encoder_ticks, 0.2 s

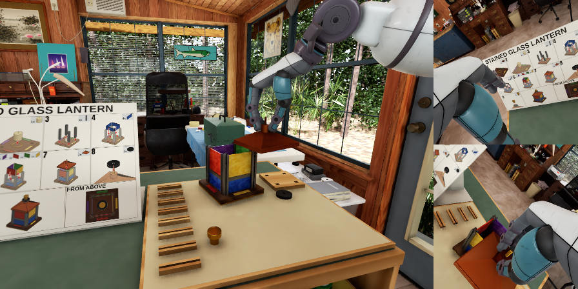R joints -10 105 64 111 91 -66 24, 703 -398 217, 3 1 -100, 98 22 4, 13, tips 21 41 153, 34 75 155, 9 74 154. L joints 143 45 -69 104 78 -100 55, 740 171 347, 0 0 -100, -100 0 0, 119, tips 22 14 152, 30 -130 154, 6 -130 154. Torso joints 285. Base. Camera 319 20 311, 79 -55 -26, -57 -82 0
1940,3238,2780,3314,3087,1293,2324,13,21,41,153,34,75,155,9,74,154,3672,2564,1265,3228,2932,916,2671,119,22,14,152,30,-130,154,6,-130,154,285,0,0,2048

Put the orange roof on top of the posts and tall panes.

1909,3306,2775,3257,3089,1339,2327,0,23,64,145,32,63,151,9,64,150,3672,2564,1265,3228,2933,916,2671,119,22,14,152,30,-130,154,6,-130,154,285,0,0,2048
